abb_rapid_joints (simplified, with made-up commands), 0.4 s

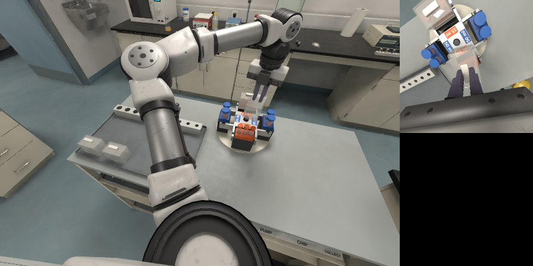R joints -32 113 84 93 67 94 -37, 730 -157 261, -1 0 -100, -44 -90 0, 13. Torso joints 673. Base. Head 6 50. Camera 247 8 610, 64 7 -77, 11 -99 0
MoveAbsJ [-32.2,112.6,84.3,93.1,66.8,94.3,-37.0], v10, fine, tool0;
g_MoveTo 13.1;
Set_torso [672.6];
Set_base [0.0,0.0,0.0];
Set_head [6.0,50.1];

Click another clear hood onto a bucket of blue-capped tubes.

MoveAbsJ [-16.6,113.7,90.4,77.6,66.9,94.7,-50.8], v300, fine, tool0;
g_MoveTo 0.1;
Set_base [0.1,0.2,0.0];
